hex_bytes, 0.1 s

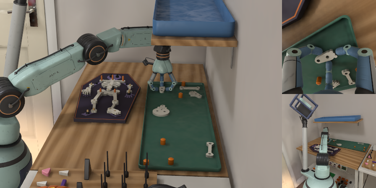R 100 742 1836, 0 100 0, 88 0 48, 38, tips 0 -27 132, 24 14 132, -23 13 132. Base. Camera 745, 0 38 92, 100 -1 0

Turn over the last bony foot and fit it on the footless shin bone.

800800800800800800CCB800800800800800800800800800800800800
